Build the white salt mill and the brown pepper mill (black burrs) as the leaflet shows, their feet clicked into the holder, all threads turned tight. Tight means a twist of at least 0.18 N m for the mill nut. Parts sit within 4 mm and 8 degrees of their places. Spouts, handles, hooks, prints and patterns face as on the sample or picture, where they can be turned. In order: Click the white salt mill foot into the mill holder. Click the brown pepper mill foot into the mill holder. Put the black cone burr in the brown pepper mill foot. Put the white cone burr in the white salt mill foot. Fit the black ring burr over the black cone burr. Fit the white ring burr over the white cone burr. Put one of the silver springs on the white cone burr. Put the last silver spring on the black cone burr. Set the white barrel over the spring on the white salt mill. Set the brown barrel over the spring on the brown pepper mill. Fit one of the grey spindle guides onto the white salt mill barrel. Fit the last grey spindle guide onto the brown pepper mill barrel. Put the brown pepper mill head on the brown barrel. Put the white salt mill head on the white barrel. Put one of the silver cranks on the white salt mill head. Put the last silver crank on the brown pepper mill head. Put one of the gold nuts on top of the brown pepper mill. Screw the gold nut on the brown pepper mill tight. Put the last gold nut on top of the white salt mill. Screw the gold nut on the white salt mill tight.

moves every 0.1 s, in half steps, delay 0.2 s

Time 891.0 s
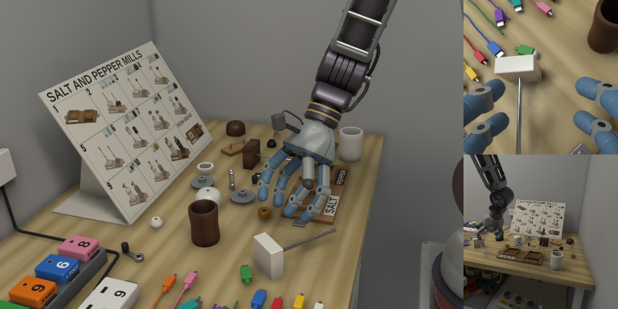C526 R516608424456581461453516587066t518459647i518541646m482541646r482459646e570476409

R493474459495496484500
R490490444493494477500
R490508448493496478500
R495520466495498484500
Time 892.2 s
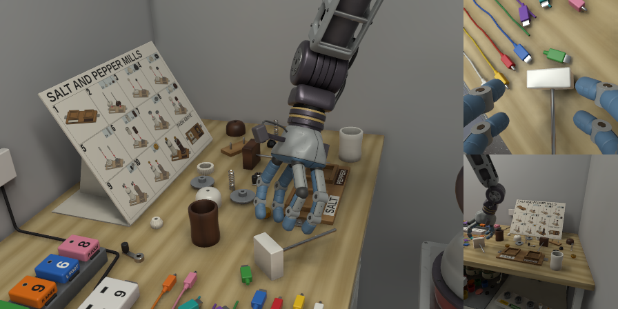C526 R515612412473585455454529584066t518459647i518541646m482541646r482459646e565476406

R498540499
R500532500t500502500i500498500m500498500r500502500
R500520500t500505500i500495500m500495500r500505500
R500510500t500509500i500491500m500491500r500509500
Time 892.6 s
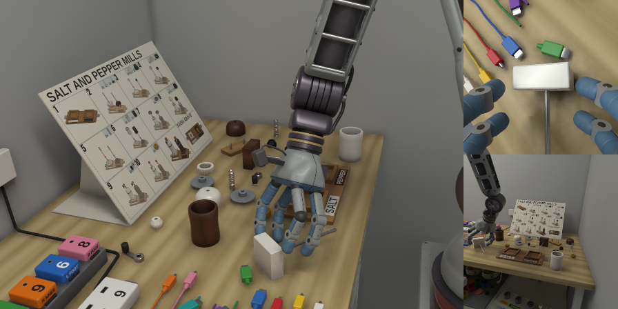C526 R514619411473585455454529584066t518459647i518541646m482541646r482459646e558480412

Rt500511500i500489500m500489500r500511500
Rt500499500i500492500m500488500r500512500
Rt500513497i500482496m500484496r500516496
Rt500526491i500463487m500469488r500531488
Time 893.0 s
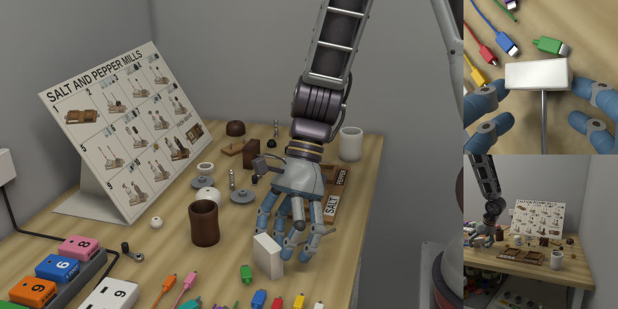C526 R514621411472585455454529584055t518465647i518536647m482532647r482468647e557480413

Rt500539484i500452477m500460478r500540478
Rt500537486m500470484r500530484
Rt500541484i500448474m500476488r500520490
Rt500540484r500518492
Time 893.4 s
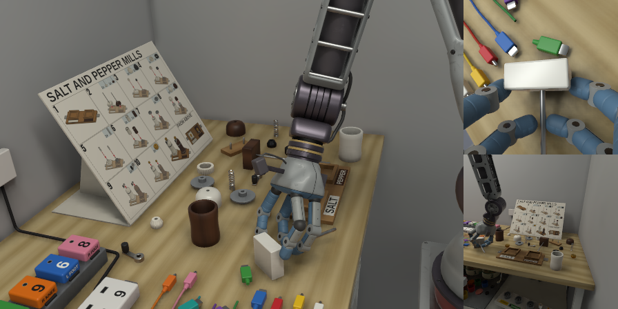C526 R514621411472585455454529584052t519466646i518533646m482510639r482494638e557480413

hold
Rt500539485i500449475r500518490
Rt500538485i500450476m500477487r500517490
R500500500498500499500t500537486i500451477m500479488r500516491
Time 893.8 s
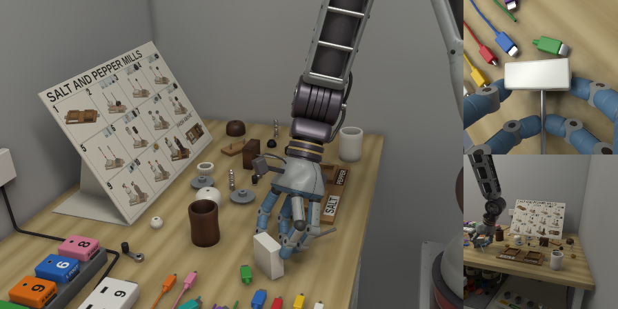C526 R514621411472585456454529584051t519467646i518533646m482509641r482494639e557480413

Rt499536487i500452478r500515492
Ri500452479m500480489
hold
Ri500453479
R501498498r500514492
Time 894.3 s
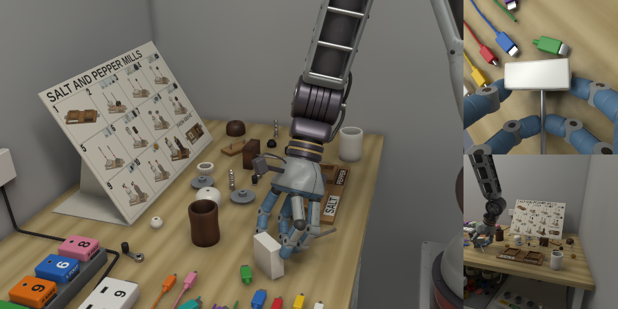C526 R514621411472585455454530584051t518466646i518533646m482510641r482494639e557481414

R500486500501500498500
R502472505504500495500
R509464522513494486500
R515464541522490474500
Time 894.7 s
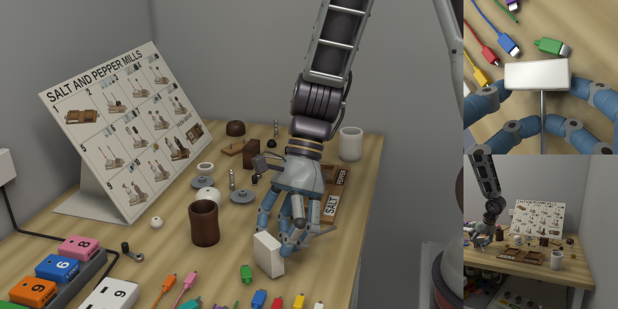C526 R515619412474586456455529584051t518466646i518533646m482510641r482494639e559479411

R517466555531486464500
R519470557537484460500
R517474556542480457500
R517478556547478455500
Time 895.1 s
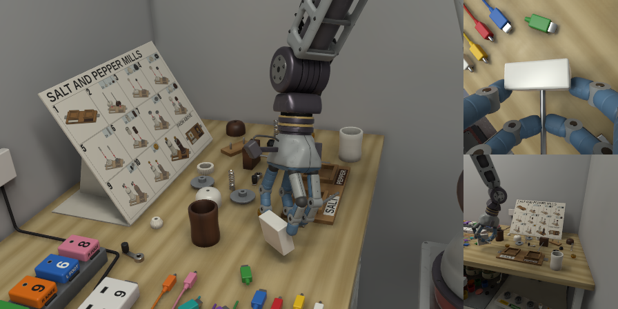C526 R519612421497596472453523585051t518466646i518533646m482510641r482494639e564476402

R515482556549476455500
R514486553549476455500
R512490551548474457500
R513492549548474457500
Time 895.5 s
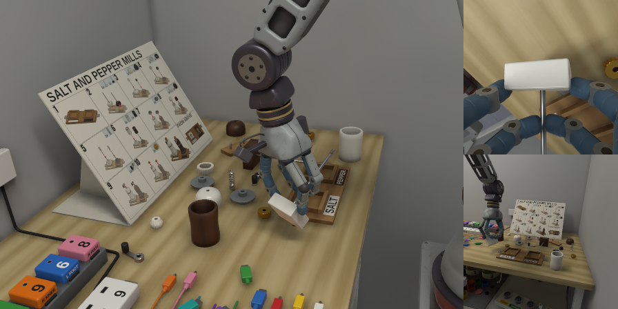C526 R524608435533594510444511582051t518466646i518533646m482510641r482494639e559476399

R515496549550472458500
R514500551550472458500
R518510553550472460500t500535488r500514493
R519520551549472462500
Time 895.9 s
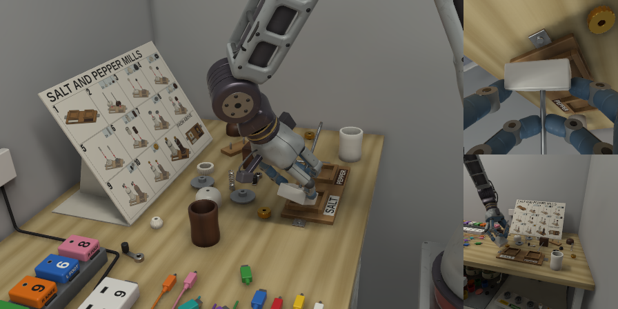C526 R527607445550576543432503573051t518466646i518533646m482510641r482494639e546481399

R514530539540476469500
R509536524529482476500
R506526513517490487500
hold
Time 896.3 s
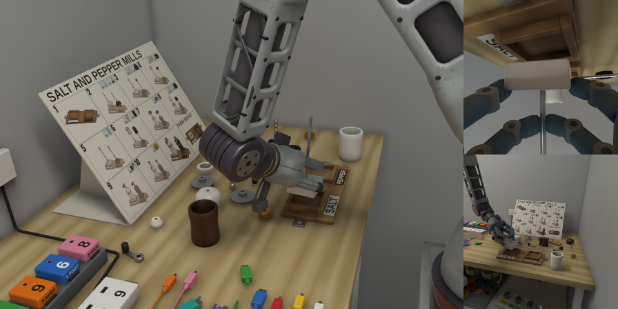C526 R530612454554546570421500561051t518466646i518533646m482510641r482494640e528492401

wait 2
R501500498
hold
R501500498
hold
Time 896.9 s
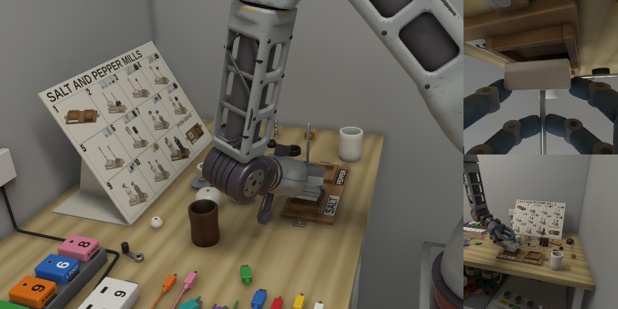C526 R530612454554545571420500561051t518466646i518533646m482510641r482494640e525494401

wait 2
R504504501489494502500
R506508502477488507500
R506510502478490507500
R501512503
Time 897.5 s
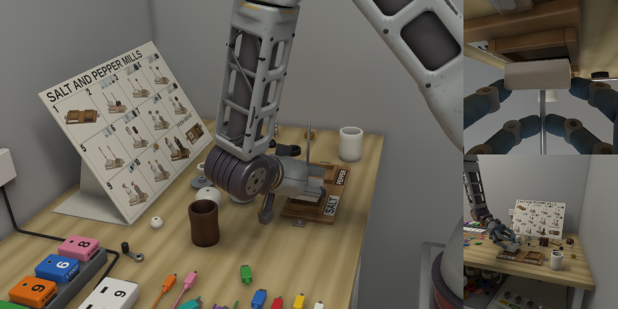C526 R531613454550551569418503557051t518466646i518533646m482510641r482494640e528491402

R501510503496500501500
R503504503500502500500
R500506500510500497500
R496512492520500492500
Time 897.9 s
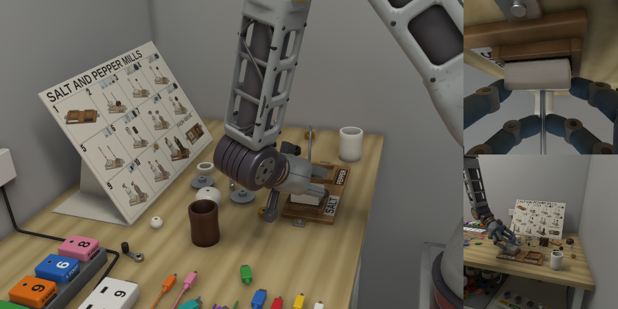C526 R531615455548556567417504556051t518466646i518533646m482510641r482494640e530491403

R496510492517500493500
hold
hold
hold
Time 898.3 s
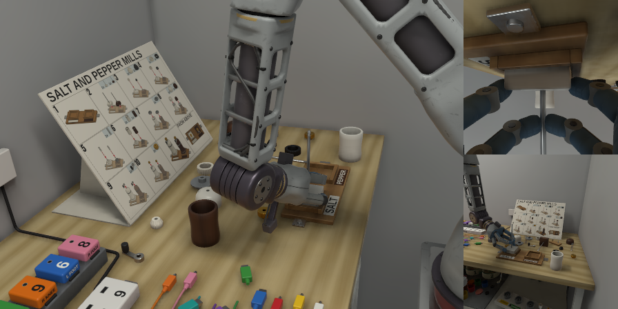C526 R531617454550547572417502556051t518466646i518533646m482510641r482494640e523496402

R500508500
R500516500
R500522500
R500524500
R502524501i500454480r500515492
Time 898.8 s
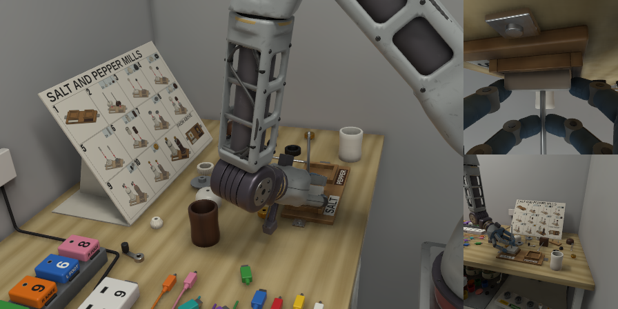C526 R531618454550547573417501556051t518466646i518533646m482510641r482494639e521497402

hold
hold
R502510501
R502500501
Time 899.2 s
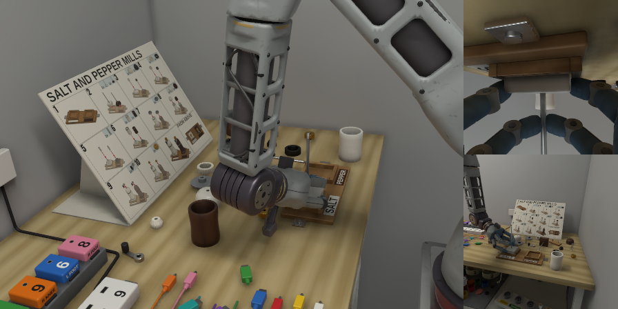C526 R531618454550546573417500556051t517466646i518533646m482510641r482494639e521497402

R502496501
R502494501
hold
hold
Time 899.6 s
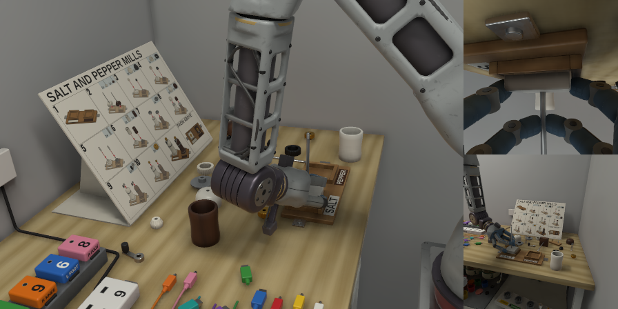C526 R531618454550547572417501556051t518467646i518533646m482509641r482494639e522496402

Rt500527492i500464488m500485492r500511494
Rt500509498i500487498m500495498r500504498
Rt500499500i500500501m500500501r500500501
Ri500501500m500501500r500499500
Rt500499500
Rm500500499r500499499
Rt500497500i500501500m500502500r500497500
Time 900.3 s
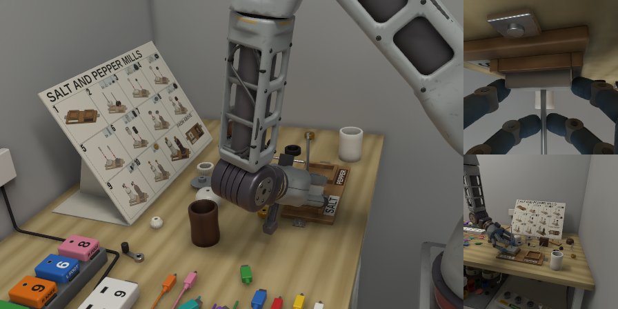C526 R531617454550547572417502556057t518464646i518537647m482512642r482493640e522496402

Rt500493500i500505500m500512502r500488503
Rt500490500i500510499m500523503r500478505
Rt500493500i500509500m500525504r500474506
Rt500497500i500504500m500519503r500478504
Rt500501500i500499500r500486502
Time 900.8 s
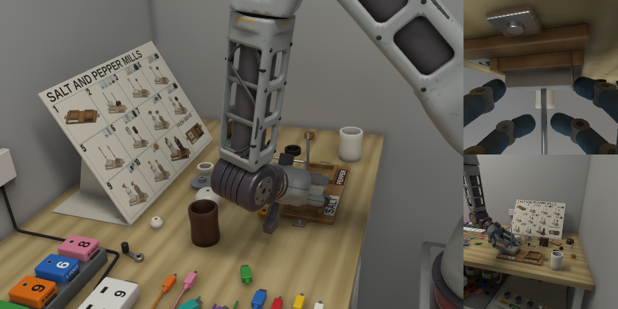C526 R531617454550547572417502556073t518456646i518544646m482530645r482474644e522496402

Rt500502500i500497500m500505500r500492500
Rt500503500i500497500m500502500r500496500
Rt500503500i500497500
Rm500501500
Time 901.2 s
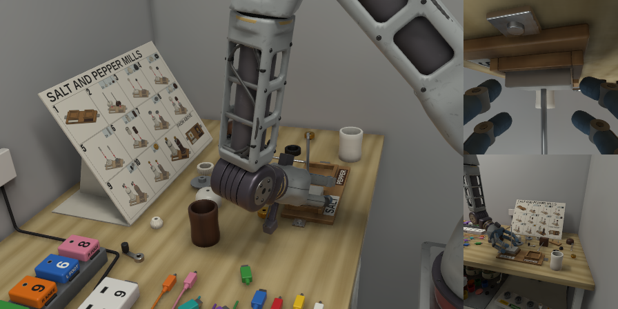C526 R531617454550547572417502556072t518457646i518544646m482540646r482461646e522496402

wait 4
R499500502
hold
hold
hold
R507482511
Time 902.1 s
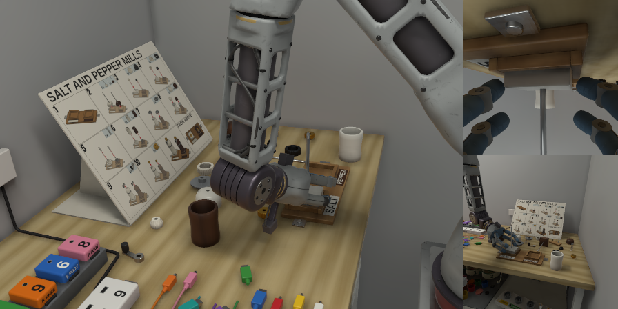C526 R531617454550547572417502556067t518459646i518541646m482541646r482460646e522496402

R514464522
R520454528
R518454527
R514444522492508504500
R508432520485518512500
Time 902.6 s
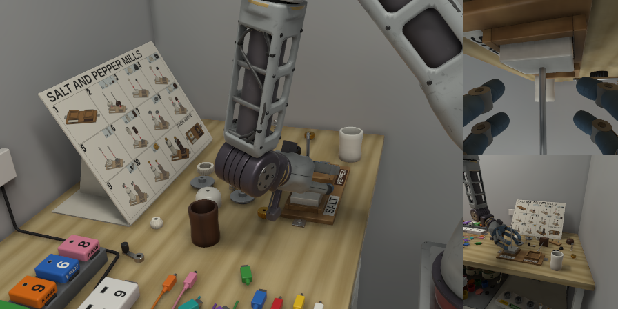C526 R534609459550547572417502556067t518459646i518541646m482541646r482460646e531490403

R505414523475530523500
R501404528469538529500
R496406537467544535500
R490420543468544538500
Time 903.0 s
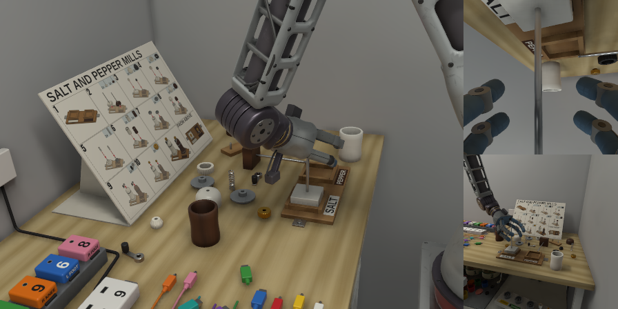C526 R535596463554561557427501568067t518459646i518541646m482541646r482460646e553479401

R484438554471544541500
R477454560474544544500
R472478564478546545500
R470498564482546547500
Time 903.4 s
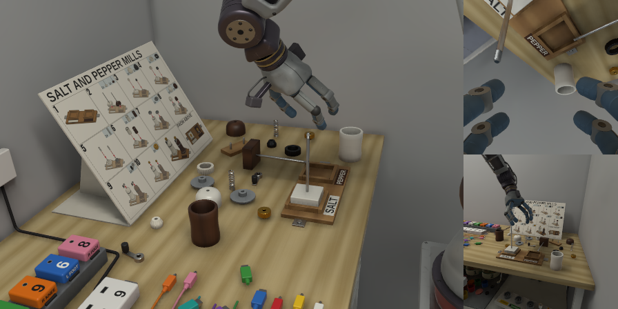C526 R533581471546585525451501587067t518459646i518541646m482541646r482460646e564476404

R468518563486544548500
R469530559490544549500
R469542555493546551500
R466550550498546550500
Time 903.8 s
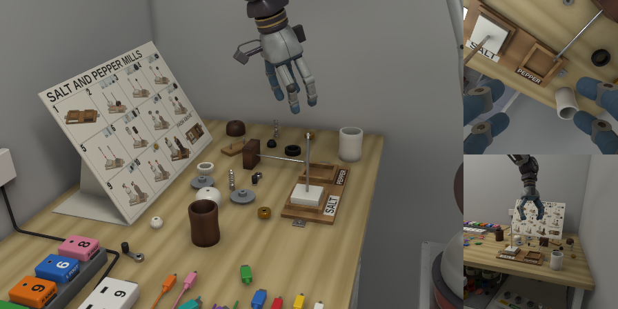C526 R526582483520598503481501598067t518459646i518541646m482541646r482460646e564479415

R465560547504544550500
R464570545506544551500
R464580543510544550500
R468584538512540544500
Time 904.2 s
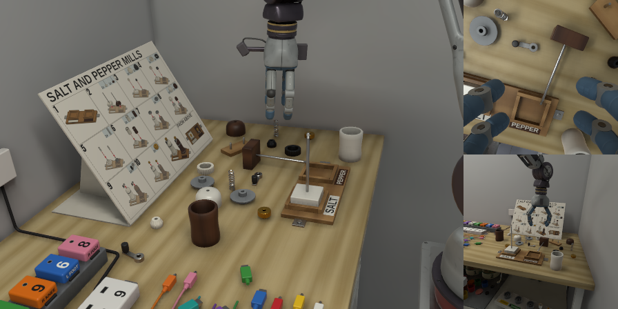C526 R518592494485599501512501599067t518459646i518541646m482541646r482460646e566482423

R478576526512532534500
R489560513509522522500
R495534502
R498514499503504503500
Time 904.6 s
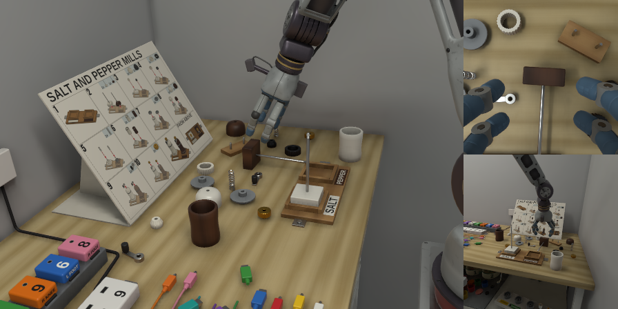C526 R511609502460590516539501592067t518459646i518541646m482541646r482460646e565486431

hold
hold
hold
hold
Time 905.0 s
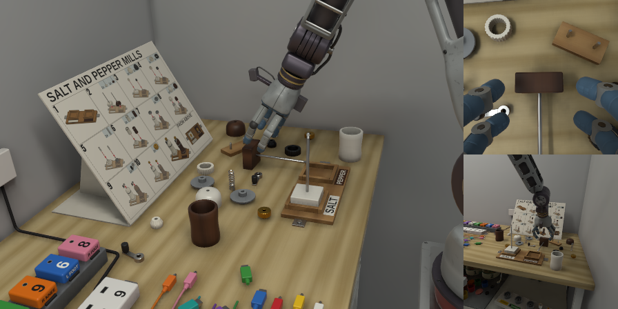C526 R511610502459589518540500591067t518459646i518541646m482541646r482460646e565486431

R501518496
R502536494
R501544496
R503538499500502500500
R502532501
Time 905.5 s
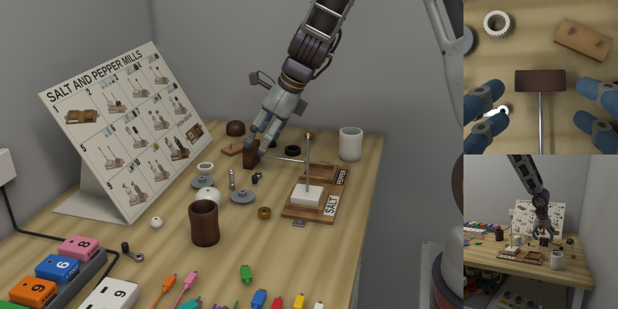C526 R511615501459589518540500591067t518459646i518541646m482541646r482460646e563488434

R501528498t500502500i500498500m500498500r500502500
R500516500t500505500i500495500m500495500r500505500
R500508500t500508500i500491500m500491500r500509500
R500502500t500511500i500489500m500489500r500511500
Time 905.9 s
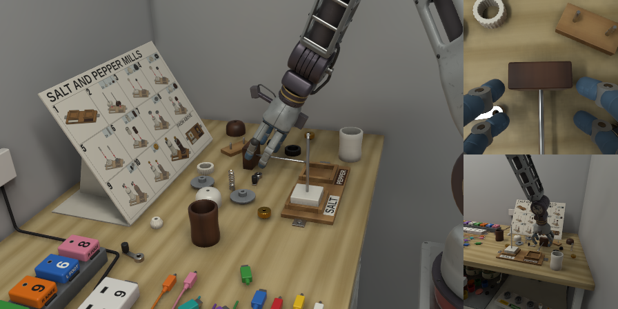C526 R511621501459589519541500591065t518460646i518541646m482540646r482460646e562490437

Rt500511500i500488500m500488500r500512500
Rt500505499i500491499m500492499r500508499
Rt500518495i500471491m500476492r500524492
Rt500530488i500454480m500463482r500537482
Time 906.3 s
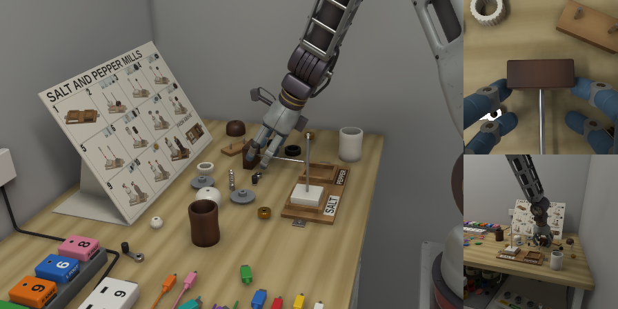C526 R511622501459589519541500591052t518467647i518535647m482529646r482472646e562490437

Rt500534486i500451476m500463480r500537480
Rt500540483i500447473m500474485r500526485
Rt500537485i500449476m500479490r500520491
Rt500536486i500451477m500481491r500517492
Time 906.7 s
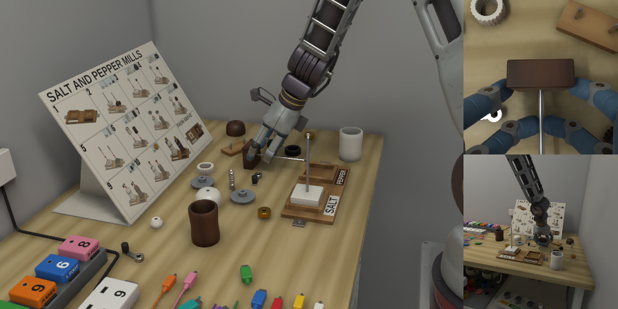C526 R511622501459589519541500591049t519468646i518533646m482508639r482493639e562490437

Rt500534487i500452479m500483492r500516493
Rt500533488i500454481m500484492r500514493
Rt500531489i500456482m500486493r500513494
Ri500457483m500487494r500512494
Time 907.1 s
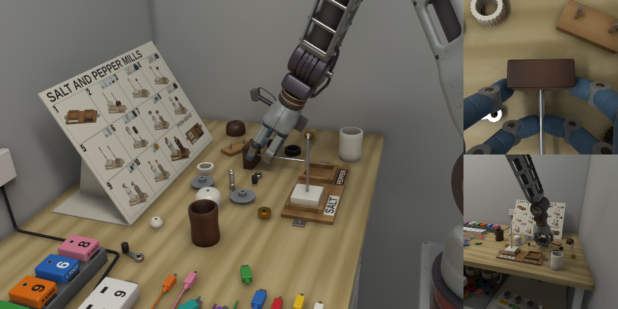C526 R511622501459589519541500591049t519468646i518533646m482508640r482493640e562490437

Rt500530490i500458484m500488495r500511495
Rt500529490i500459484r500510495
Rt500529491i500459485m500488495
R500498500t499528491i500460485m500489495
R500486500r500509496
R503472499497500497500
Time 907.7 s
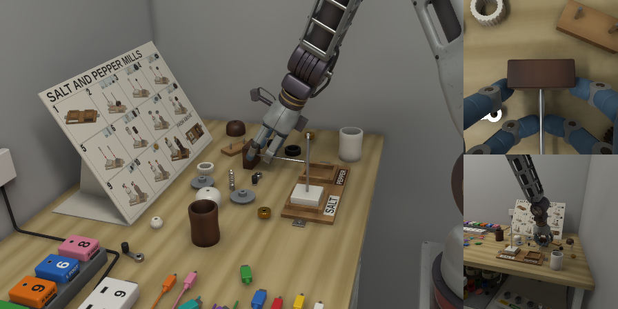C526 R511622501459589519541500591050t519468646i518534646m482509641r482492640e562490437

R508466494493498489500t500528491i500461486m500490495
R516470491490498480500
R522474484487498470500
R529476483485498463500
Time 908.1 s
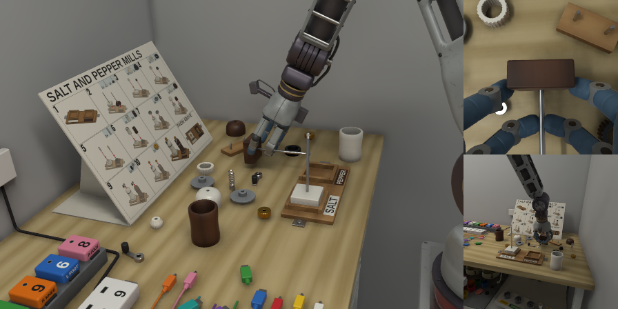C526 R514616499467594513540501592050t518468646i518534646m482509641r482492641e563488434

R534476480480498453500
R539476479477498444500
R539478479475498438500
R537480479473498436500
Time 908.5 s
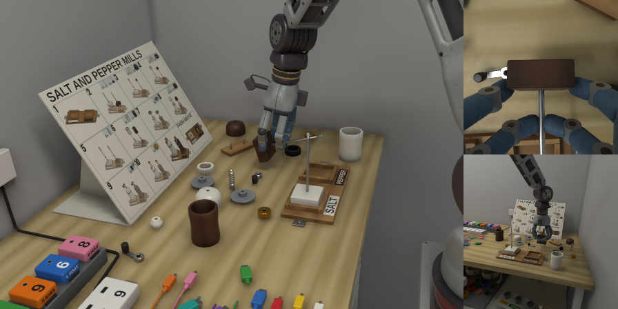C526 R522611495500600499539501592050t518468646i518534646m482509641r482492641e560488432

R534486480473496436500t500527492i500462487m500490496r500508497
R532488479473496436500
R533494477473496436500
R534502476474498434500r500508496
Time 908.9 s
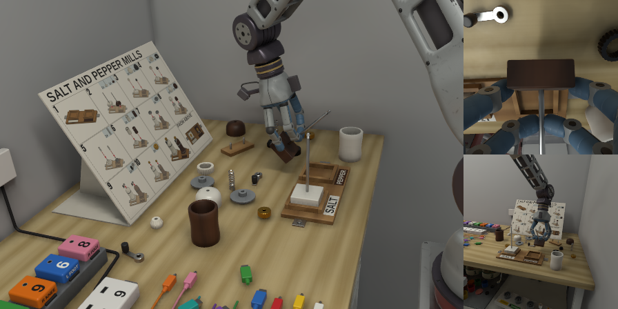C526 R529608491538591484537501593050t518468646i518534646m482509641r482492641e550495437

R536512474474498434500
R534520476475498438500t500526492i500463488m500492496r500507497
R525530481478498448500
R515536488484498461500
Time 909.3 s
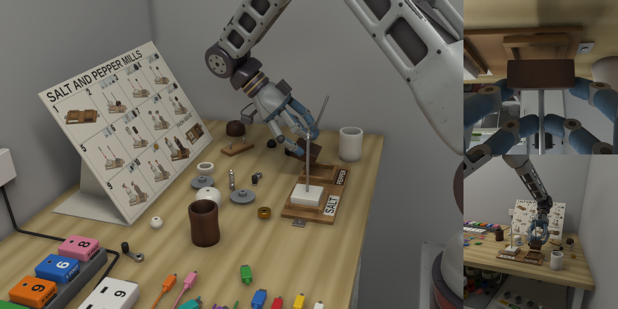C526 R538609485576558470536501593050t519468647i518534646m482509641r482492641e537509446

R506526494491498476500t500525492i500464488r500506497
hold
hold
hold
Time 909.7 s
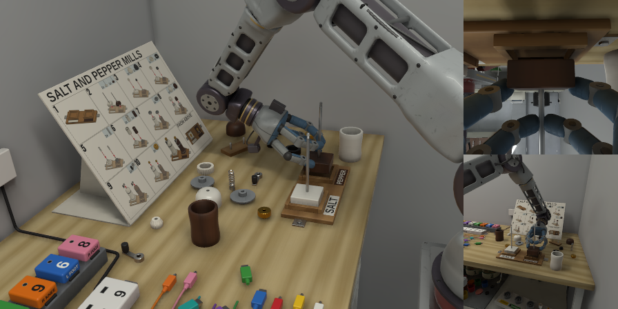C526 R540613484584545468535501594050t519468646i518534647m482509641r482492641e531520451

R503502499502500511500
R504506499506498519500
R507506498506498519500
R503510499
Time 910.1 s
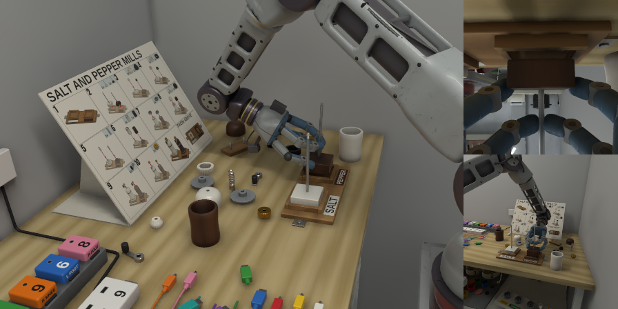C526 R540613484581551469535501594050t519468646i518534647m482509641r482492641e533516450

R504506499
R503506499
R498508499497500490500
R493512502494500481500
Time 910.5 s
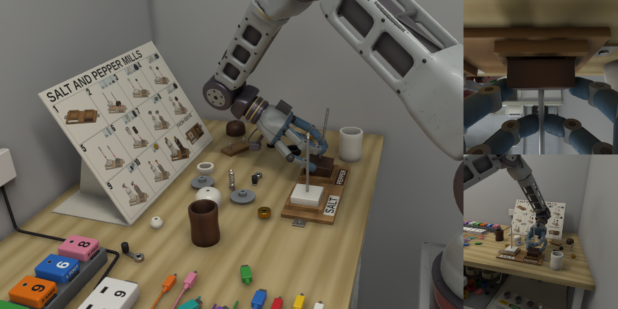C526 R541615484579554471534502594050t519468646i518534647m482509641r482492641e534515449

R492510504493500483500
R497502501
hold
hold
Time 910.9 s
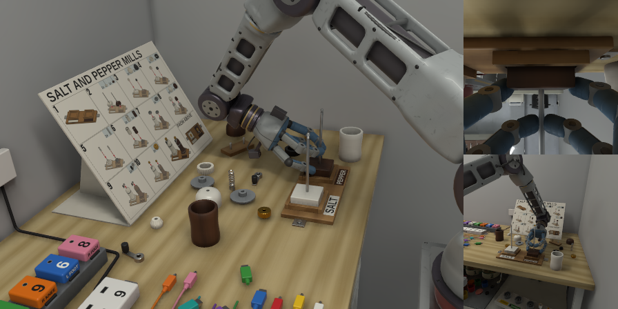C526 R540616484583546469534502594050t519468646i518534647m482509641r482492641e531521452

R500508500
R500516500
R500522500
R500524500
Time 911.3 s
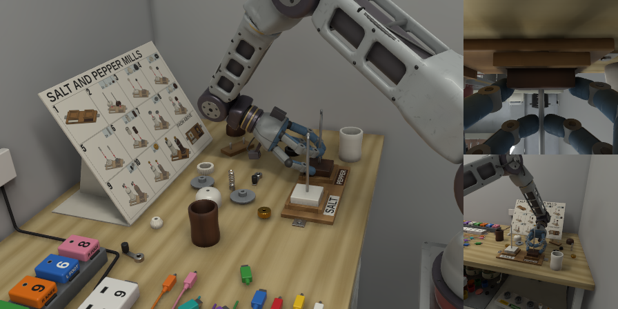C526 R540617484583546469534502594050t519468646i518534647m482509641r482492641e530522452

R500524500t500526492i500463488m500491496r500509496
hold
hold
R500510500
R500500500
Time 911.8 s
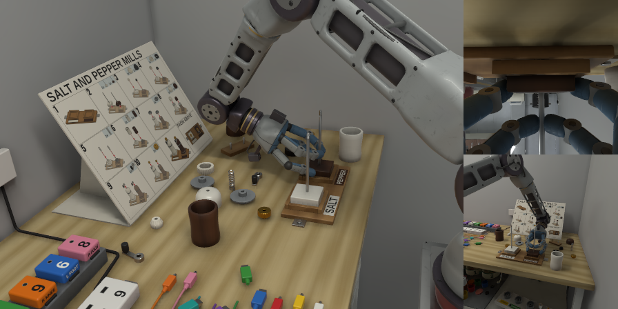C526 R540618484583546469535501594050t517468646i518534646m482509641r482492641e530523452

R500496500
R500494500
hold
hold
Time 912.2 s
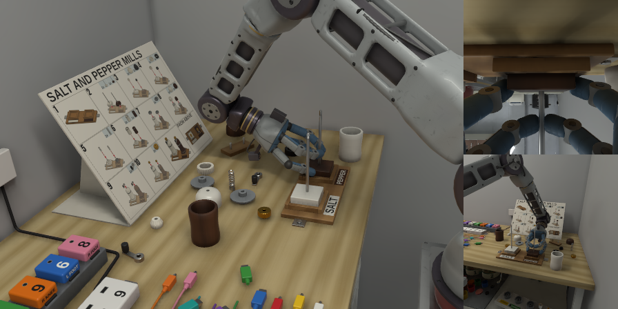C526 R540618484583546469534502594050t519468646i518534647m482509641r482492641e531522452

Rt500519495i500472492m500493497r500506497
Rt500507499i500490499m500498499r500502499
Rt500499500i500500501m500501500r500499500
Ri500501500
Rt500499500m500501500r500499500
Ri500500499m500501500
Rt500498500i500502500m500503500r500497500
